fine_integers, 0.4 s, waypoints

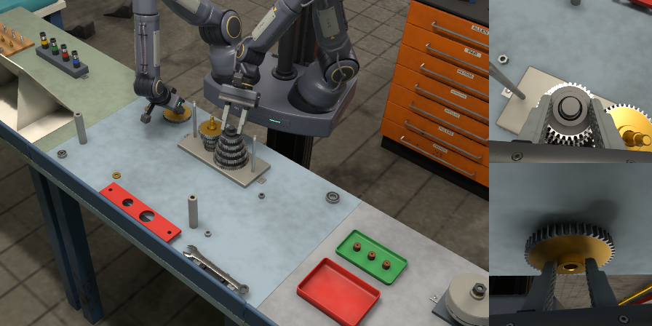R 241 -270 30, -62 3 -79, -5 -100 0, 31. L 358 -4 134, 61 6 -79, 10 -99 0, 40. Base. Camera 1572 600 1246, -67 -31 -68, -44 90 3
24122,-27030,2977,-29577,711,10212,3147,35755,-447,13405,-29354,-1497,-10052,3980,0,0,0

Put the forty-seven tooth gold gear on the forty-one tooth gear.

24086,-27058,3255,-29585,716,10202,129,35579,-388,13564,-29345,-1478,-10043,4929,-2,-6,-2
